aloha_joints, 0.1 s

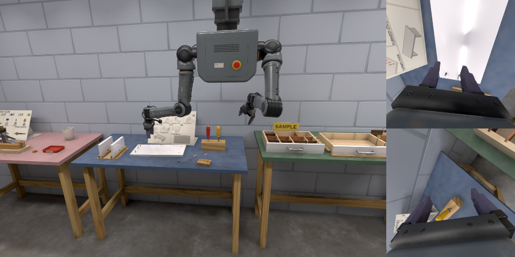R joints -38 1 -12 130 -3 -60 -125, 313 -131 263, 50 22 -84, -55 -67 -50, 94. L joints -4 2 72 85 -45 -70 57, 224 609 139, 21 11 -97, -97 11 -20, 50. Torso joints 698. Base. Camera -1364 -53 748, 93 18 -32, 18 -98 -4
[-0.071, 0.027, 1.250, 1.489, -0.781, -1.220, 1.003, 0.53, -0.670, 0.018, -0.209, 2.267, -0.055, -1.046, -2.182, 1.00, 0.698, 0.000, 0.000, 0.000]

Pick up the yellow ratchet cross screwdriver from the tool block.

[-0.187, -0.075, 1.129, 1.694, -0.850, -1.168, 0.910, 0.53, -0.670, 0.017, -0.208, 2.267, -0.059, -1.046, -2.180, 1.00, 0.698, 0.000, 0.000, 0.000]
